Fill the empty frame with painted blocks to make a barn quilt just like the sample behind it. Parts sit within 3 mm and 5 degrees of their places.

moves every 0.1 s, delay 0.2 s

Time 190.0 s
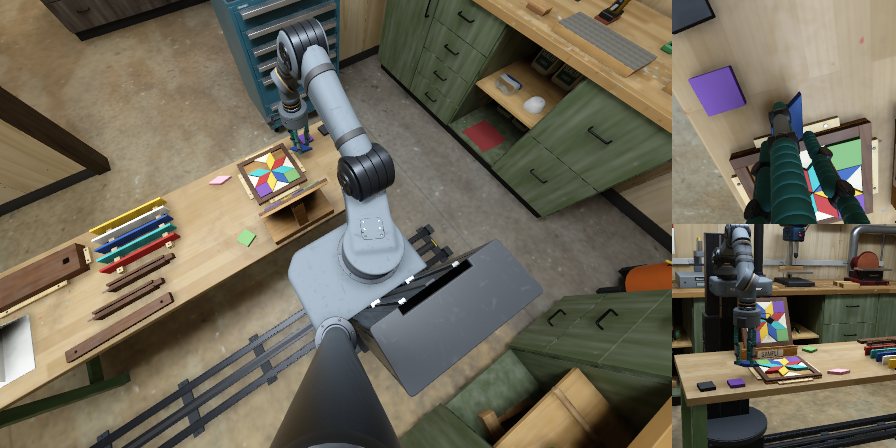C569 R454694415500600500581499441045e474580379

R442501478500523500500
R449503481501520501500
R459504485501516501500
R472505490500512501500
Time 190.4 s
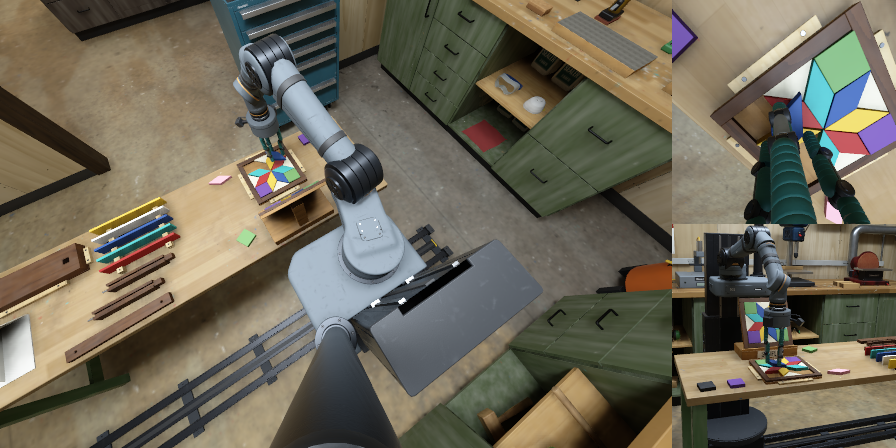C569 R428694406500600499556499417045e457585371

R484507495500508500500
R493505498
hold
R500499500500500501500
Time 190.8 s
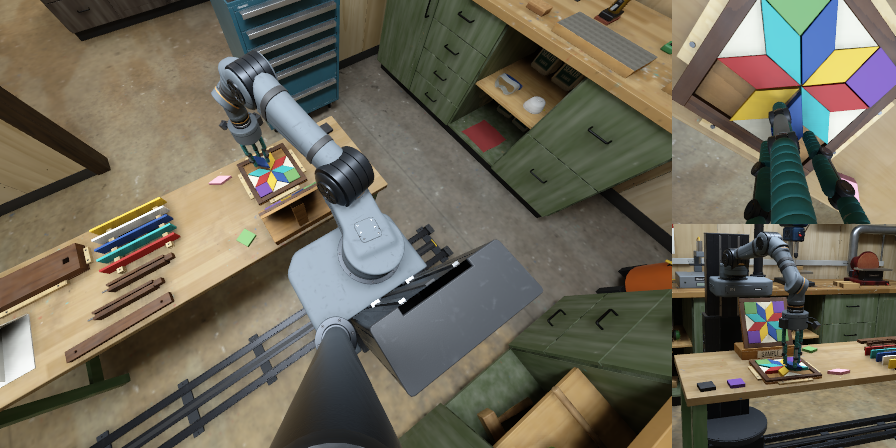C569 R417697402500600500541500409045e450589369

hold
hold
R500501500
R500502501
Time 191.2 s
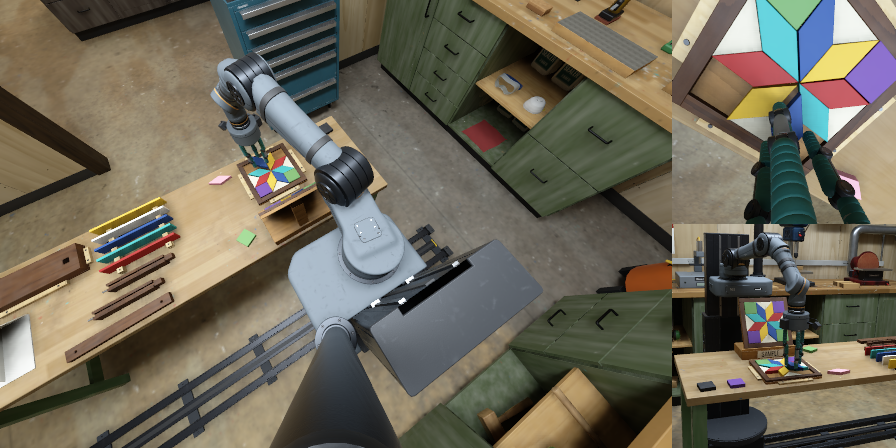C569 R417697402499600500541500409045e451588369

R500504501
R500506501
R500506500500501500500
R501503499
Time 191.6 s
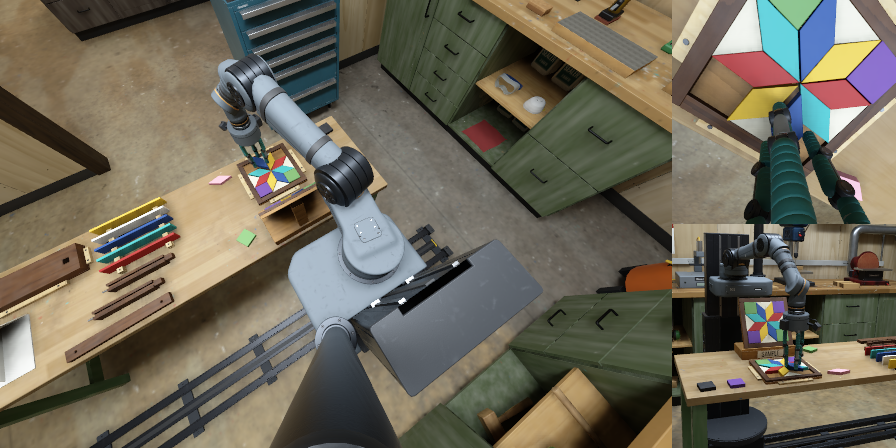C569 R417698402500600500541500409045e450590369

R503501497
R503500497
R502500498
R500502499
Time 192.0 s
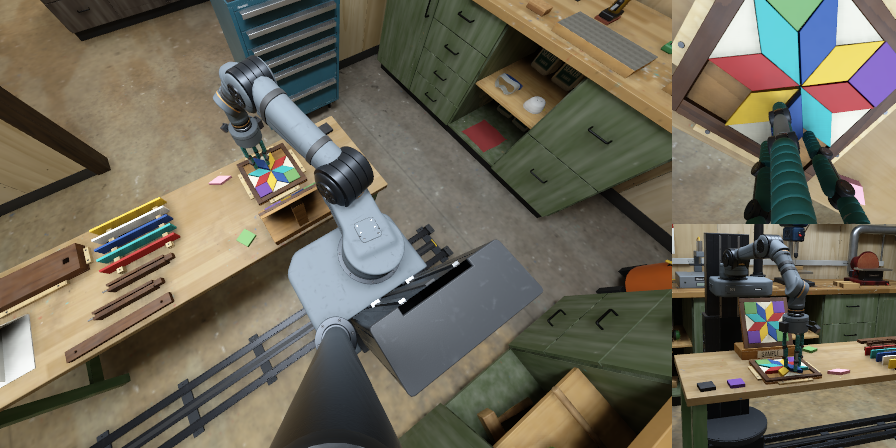C569 R418700402500600500540500409045e451589369

R500504499
R500503500
R500502501
hold
